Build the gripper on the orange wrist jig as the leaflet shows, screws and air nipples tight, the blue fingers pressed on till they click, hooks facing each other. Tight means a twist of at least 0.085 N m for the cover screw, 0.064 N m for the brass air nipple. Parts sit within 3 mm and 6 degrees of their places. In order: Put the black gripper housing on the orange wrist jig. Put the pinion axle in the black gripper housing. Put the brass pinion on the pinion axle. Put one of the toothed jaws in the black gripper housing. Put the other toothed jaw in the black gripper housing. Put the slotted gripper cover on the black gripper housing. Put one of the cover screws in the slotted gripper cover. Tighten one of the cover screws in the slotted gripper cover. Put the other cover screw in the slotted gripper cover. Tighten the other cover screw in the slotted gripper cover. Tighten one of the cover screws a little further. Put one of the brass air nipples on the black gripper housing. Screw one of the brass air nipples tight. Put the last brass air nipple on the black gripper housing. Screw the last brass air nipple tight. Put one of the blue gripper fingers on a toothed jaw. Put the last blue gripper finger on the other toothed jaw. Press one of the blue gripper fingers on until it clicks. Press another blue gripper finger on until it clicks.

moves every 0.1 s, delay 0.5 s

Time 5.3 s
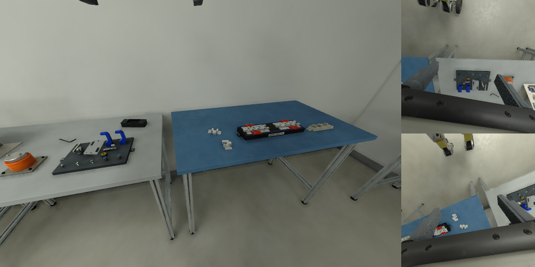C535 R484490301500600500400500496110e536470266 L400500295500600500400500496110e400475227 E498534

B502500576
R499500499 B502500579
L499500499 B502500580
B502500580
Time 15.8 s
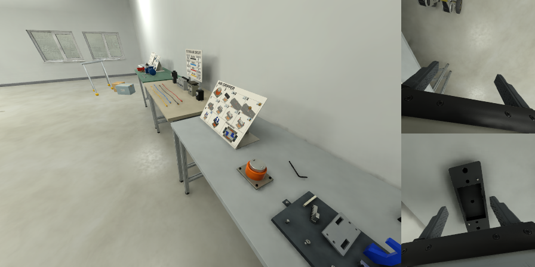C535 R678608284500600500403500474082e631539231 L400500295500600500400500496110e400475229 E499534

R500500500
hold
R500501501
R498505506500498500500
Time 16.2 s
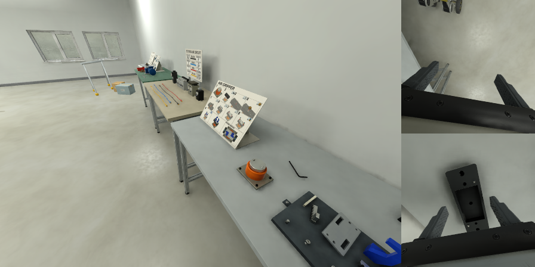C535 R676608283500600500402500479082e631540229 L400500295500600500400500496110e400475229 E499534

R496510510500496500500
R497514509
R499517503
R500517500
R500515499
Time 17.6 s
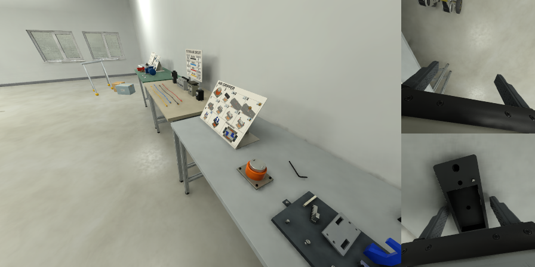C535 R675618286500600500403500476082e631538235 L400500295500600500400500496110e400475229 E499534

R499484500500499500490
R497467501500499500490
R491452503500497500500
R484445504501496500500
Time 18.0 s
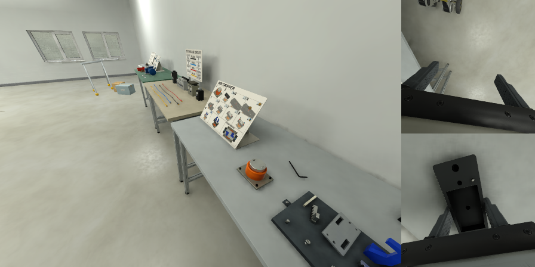C535 R675618286500600500403500476058e631538235 L400500295500600500400500496110e400475229 E499534

R472450505501494500500
R461461507500492500500
R451475509500490500500
R445486511500489500500
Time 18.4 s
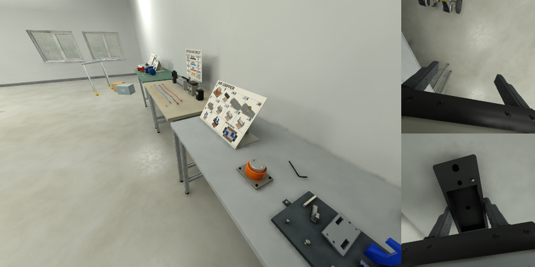C535 R673607286500600499404500473058e631539230 L400500295500600500400500496110e400475229 E499534

R442493510500489501500
R441494510500490501500
R441494510500489501500
R441494511500489501500e501500509
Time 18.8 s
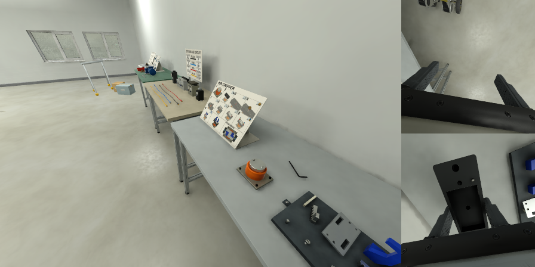C535 R658591289501600500407501463058e630540222 L400500295500600500400500496110e400475229 E499534

R441494511500489501500
R442494511500489500500
R441494510500489500500
R441494511500489501500
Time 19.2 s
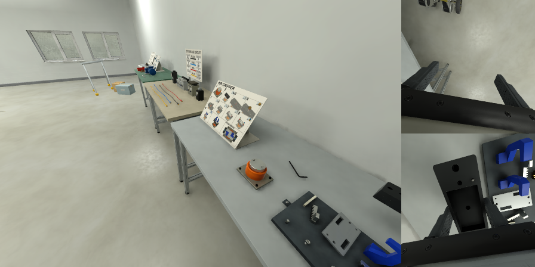C535 R635589293501600500414501449058e630540221 L400500295500600500400500496110e400475229 E499534

R441494511500489501500
R442494510500489501500
R442494510500489501500
R441494510500489501500
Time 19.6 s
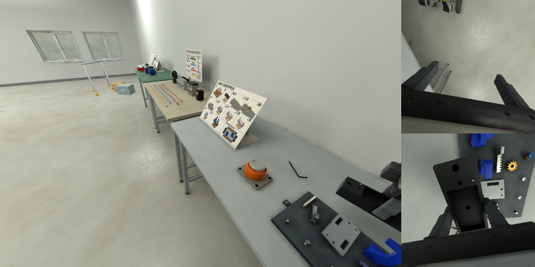C535 R610588297501600500423501437058e631538228 L400501295500600500400500496110e400475228 E499534

R441494510500489501500
R442494510500489500500e482482553
R442494510499489500500e475480555
R442494510500490500500e470481553
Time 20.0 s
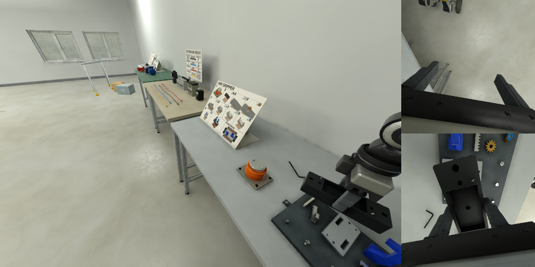C535 R586586301501600500434501425058e630533244 L400501295500600500400500496110e400475228 E499534

R442494510500490501500e465484550
R442493510500489501500e461486547
R442493510500489501500e456488544
R442494510500490501500e452491540
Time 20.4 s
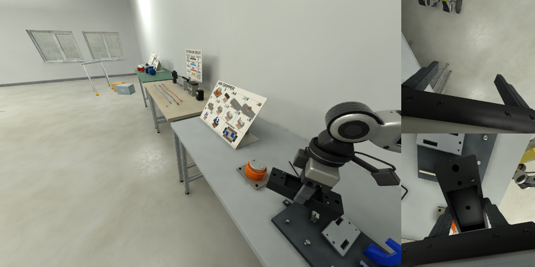C535 R559584306501600500448500415058e622525266 L400500295500600500400500496110e400475229 E499534

R442494510500490501500e450492535
R443495510500491500500e447494531
R443496510500493500500e447496526
R445499510500494501500e448500521
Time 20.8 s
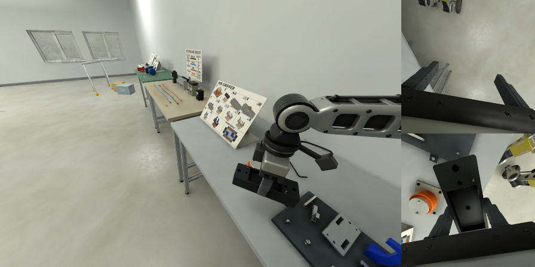C535 R535582310500600500461500408058e606519286 L400500295500600500400500496110e400475229 E499534

R456506508e459502514
R470512505501498501500
R486509503
R496501501500500500500
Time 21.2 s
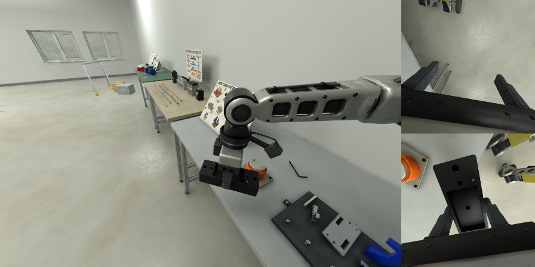C535 R514581313501600500472500404058e584517299 L400500295500600500400500496110e400475229 E499534

R500498500
hold
E497502
E481518
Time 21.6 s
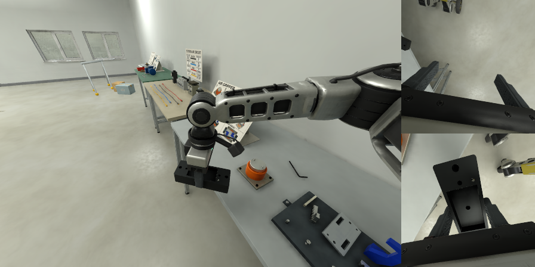C535 R500585315500600500476500403058e570519304 L400500295500600500400500496110e400475229 E499534

E454543
E429567
E421575
E435561
hold
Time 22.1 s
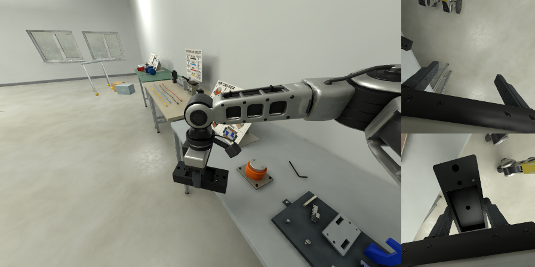C535 R499585315500600500476500403058e570519304 L400500294500600500400500495110e400475228 E498535

hold
hold
hold
hold
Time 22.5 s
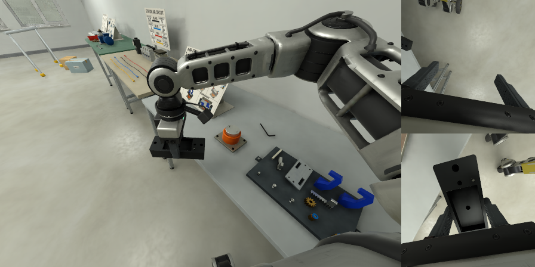C550 R476579315500600500503500400058e546513323 L385495267500600500405500469110e404469204 E482549

hold
hold
B501500503
B504500513
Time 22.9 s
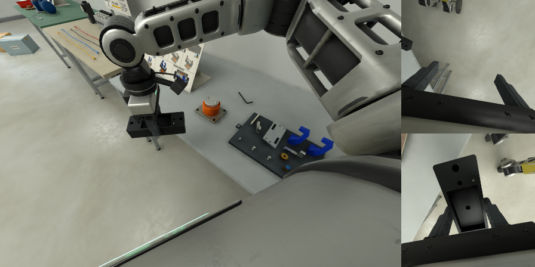C555 R468578313500600500512500401058e537512328 L383493257500600500408500460110e407467196 E477554

B509500528
L499500499 B514501542
B518501554
B521501564
R499497499 L500500499 B524501571
L500500499 B525502574
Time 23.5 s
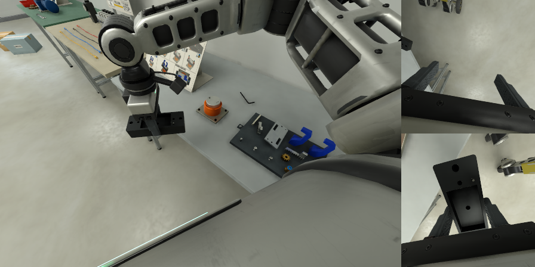C555 R468578313500600500512500401058e537512328 L383493257500600500408500460110e407468196 E477554

R499498500 B525502574
B523502571
B521501565
B518501557
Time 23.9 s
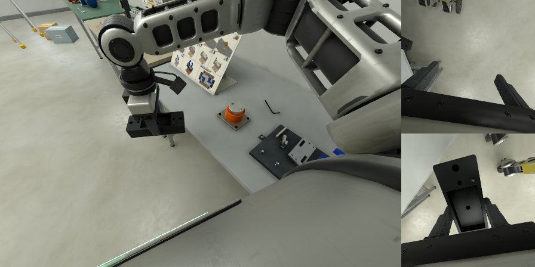C555 R468578313500600500512500401058e537512328 L382493257500600500408500460110e407468195 E477554

B515501545
B511500532
L501500500 B506500517
R502497500 L502499501 B506500501
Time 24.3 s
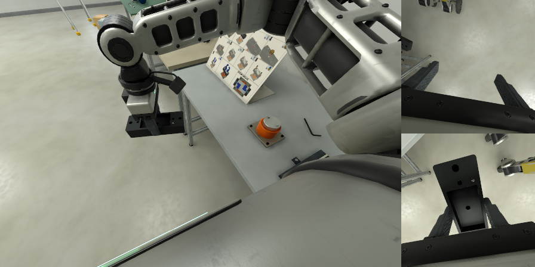C555 R468578313500600500512500401058e537512328 L382493257500600500408500460110e407468195 E477554

B515500483
R501498501 B531499466
L499501505 B546498452
R500500504 B554497444
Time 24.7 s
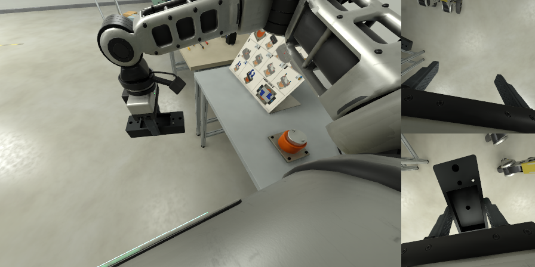C555 R468578313500600500512500401058e537512328 L382493257500600500408500460110e407468195 E477554

B554497444
B547498451
B534499464
B517500481
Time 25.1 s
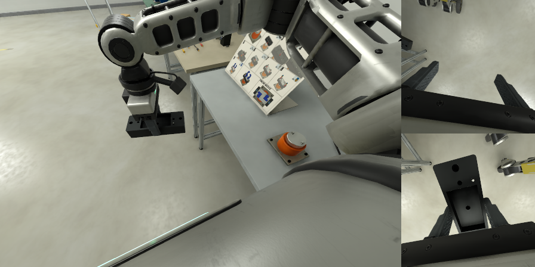C555 R468577313500600500512500401058e537512328 L383493257500600500408500460110e407468196 E477554

B503500492
R500496496 L501499494 B498500492
B498500483
B500500473
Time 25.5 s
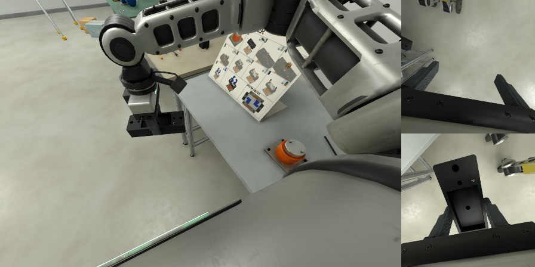C555 R468578313500600500512500401058e538512327 L383493257500600500408500460110e407467195 E477554

L500501503 B501500464
R501498500 B501500456
L501499500 B500500448
R501498500 B500500442
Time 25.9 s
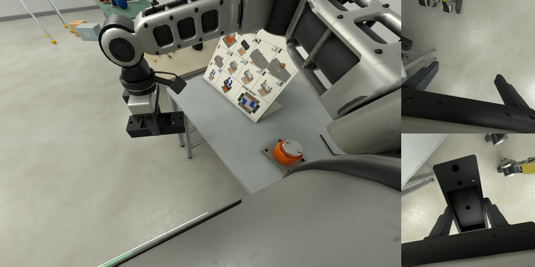C555 R468578313500600500512500401058e536512329 L383493257500600500408500460110e407468195 E477554

B500500436
R501497500 L501500500 B500500430
B500500425
L501500500 B500500422
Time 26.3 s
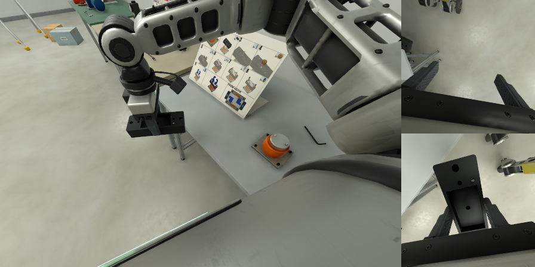C555 R468578313500600500512500401058e538512328 L383493257500600500408500460110e407467196 E477554

B500500419
B500500417
B500500416
B500500417
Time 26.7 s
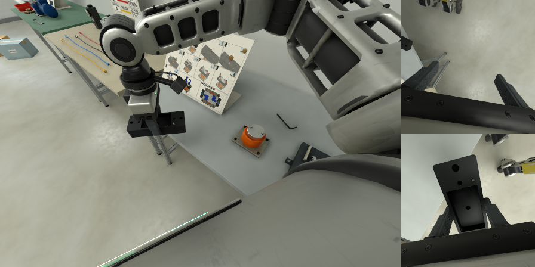C555 R468578313500600500512500401058e535512329 L383493258500600500408500460110e408467193 E477554

B500500417
B500500419
B500500422
B500500426
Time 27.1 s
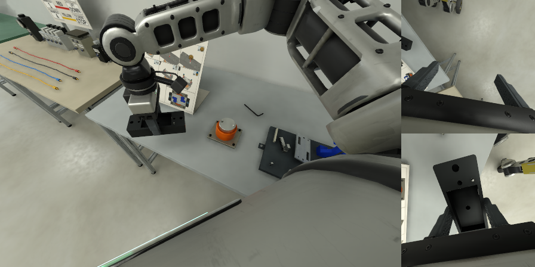C555 R468578313500600500512500401058e538512328 L383493258500600500408500460110e407467196 E477554

B500500431
B500500436
B500500442
B500500449
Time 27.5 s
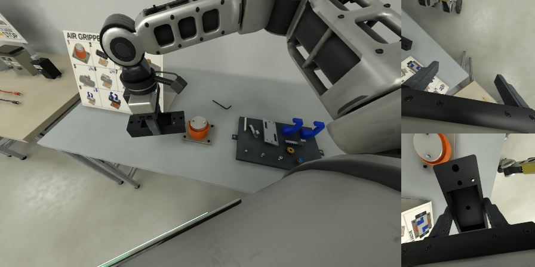C555 R468578313500600500512500401058e535512329 L383493258500600500408500460110e408467193 E477554

B500500457
L499500498 B500500465
R499498499 B500500473
B500500482
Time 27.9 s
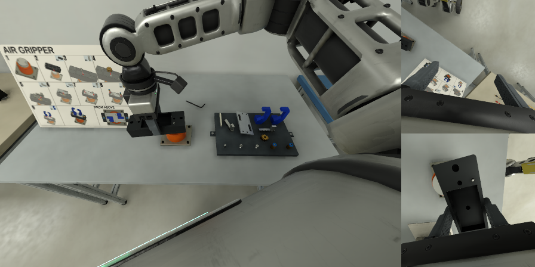C555 R468578313500600500512500401058e538512328 L383493258500600500408500460110e407467196 E477554

B500500490
L500500499
hold
hold
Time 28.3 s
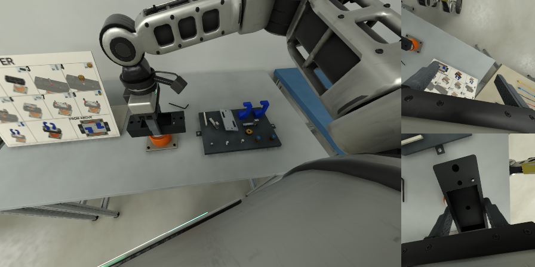C555 R468578313500600500512500401058e537512328 L382493257500600500408500460110e407467195 E477554

hold
R499498498
R495500490500499500500
R491503480500498500500
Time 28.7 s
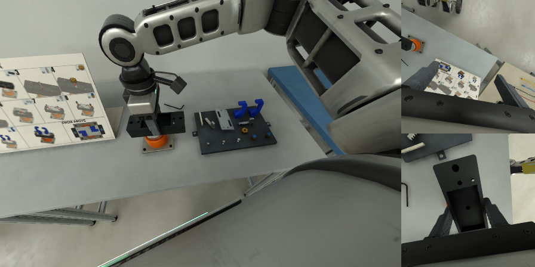C555 R468578313500600500512500401058e538512328 L383493257500600500408500460110e407468196 E477554

R487507470500497500500
R485510467500497500500
R488513475500497500500
R493515486
R498509495
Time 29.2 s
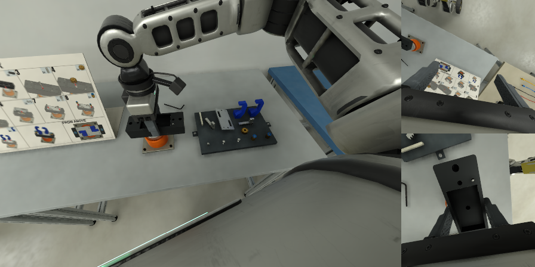C555 R467578310500600500513500401058e534512327 L383493257500600500408500460110e407468196 E477554

hold
R500498500
R500498500
R500498502
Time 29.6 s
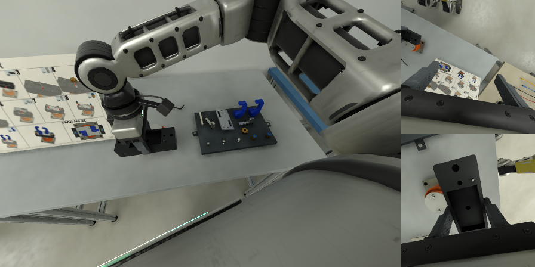C555 R462584299501600500517500402058e526515326 L383493257500600500408500460110e407468196 E477554

R499498511
R497498522
R496497529e506500502
R496497531e504498501
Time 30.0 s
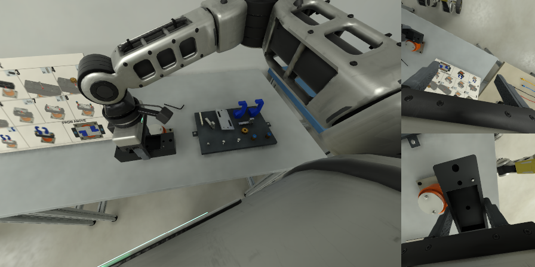C555 R461586298500600500517500402058e526516326 L383493257500600500408500460110e407468196 E477554

R496499532
R497501531
R497505528
R497509523
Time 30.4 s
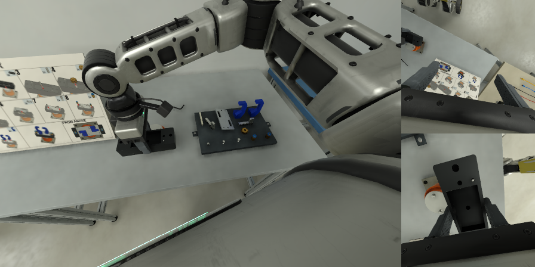C555 R460586306501600500517500402058e528517326 L383493257500600500408500460110e407468196 E477554

R499510512
R500508503
R500507500
R500507500
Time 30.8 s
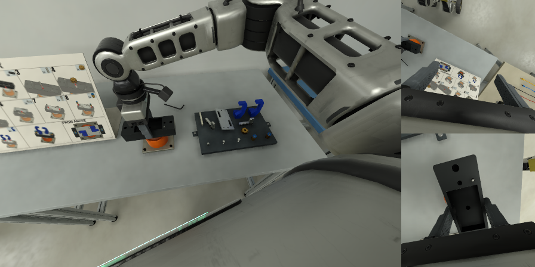C555 R458588320500600500517500402058e528519327 L383493257500600500408500460110e407468196 E477554

R500508500
R500508500500501500500
hold
hold
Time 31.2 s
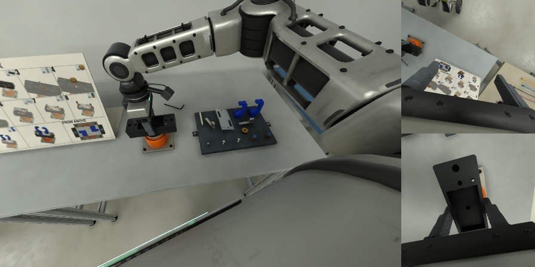C555 R458591323500600500518500402058e528521327 L383493257500600500408500460110e407468196 E477554

R501495501
R501484501
R500479501e501486499
R500479501
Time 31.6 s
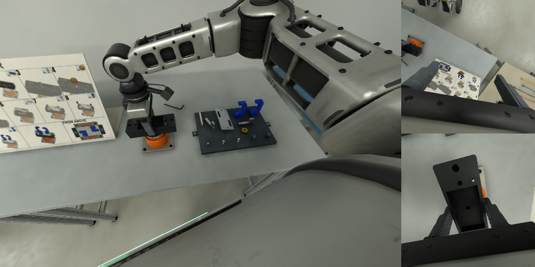C555 R458593322500600500517500401058e528522327 L383493257500600500408500460110e407468196 E477554

R500487499
hold
hold
R500498500
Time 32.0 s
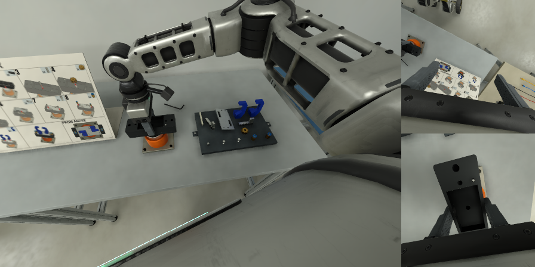C555 R458589322500600500517500401058e528520327 L383493257500600500408500460110e407468196 E477554

R500499500
R500506500
R499513500500499500500
R500513500
R500508500
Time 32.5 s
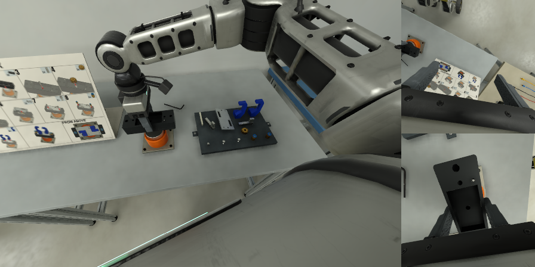C555 R458586322500600500517500401058e528518327 L383493257500600500408500460110e407467196 E477554

R500506499
R500509499
hold
hold
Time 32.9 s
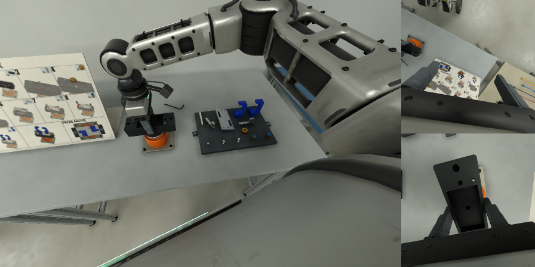C555 R458591322501600500518500402058e528521327 L383493257500600500408500460110e407467196 E477554

R500502499
R500495499
R500487499
R500481499
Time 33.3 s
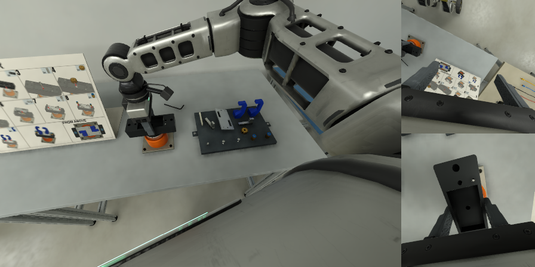C555 R457591323500600500518500402058e527521327 L383493257500600500408500460110e406468196 E477554

R500486500
R500494500e499493499
hold
hold
hold
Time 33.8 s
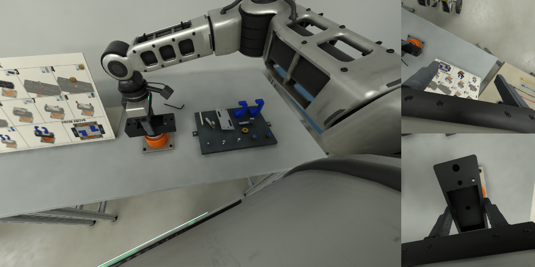C555 R458588322500600500518500402058e528519327 L382493257500600500408500460110e407467196 E477554

hold
R500505500
R500512499
R500513499
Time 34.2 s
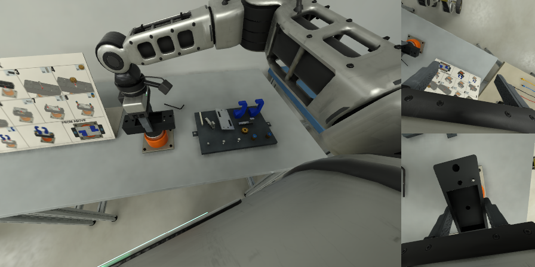C555 R458586322500600500518500402058e528518327 L383493257500600500408500460110e407467196 E477554

R500508500
R500506500
R500506501
R500503501
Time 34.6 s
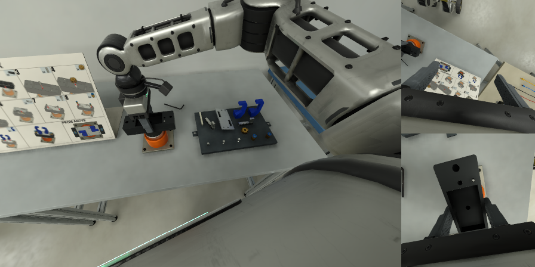C555 R458589322501600500518500402058e528520327 L383493257500600500408500460110e407467196 E477554

hold
hold
R500502501500500500514
hold
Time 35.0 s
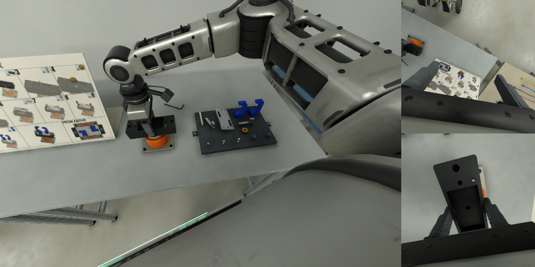C555 R457593322500600500517500402058e527522327 L383493257500600500408500460110e407468196 E477554

R501502500
hold
R501498499
R500486500
R502474500
